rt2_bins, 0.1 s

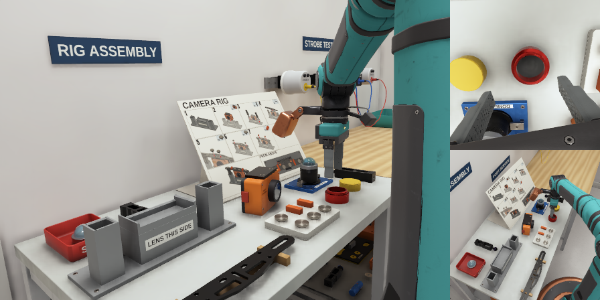R 448 -405 80, 0 0 -100, -33 94 0, 80. Camera -36 334 323, 76 -61 -21, -63 -77 -5

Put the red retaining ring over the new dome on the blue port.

0 128 128 127 128 128 126 69
